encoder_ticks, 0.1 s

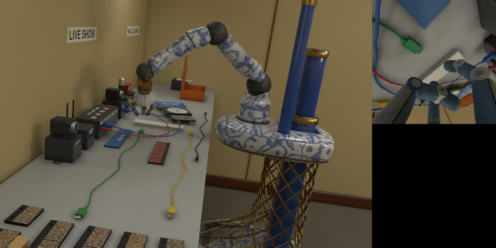R joints -36 47 -15 85 -21 60 108, 561 110 74, 7 -50 -86, 31 -81 50, 38, tips 0 28 102, 23 13 147, -23 13 146. Torso joints 527. Base. Camera 254 1697 508, 7 -96 -27, -99 -10 12
1640,2582,1876,3012,1811,2731,3274,38,0,28,102,23,13,147,-23,13,146,527,0,0,2048

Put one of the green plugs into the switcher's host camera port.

1619,2624,1878,2934,1852,2813,3332,38,0,28,102,24,13,147,-24,12,146,527,0,0,2048
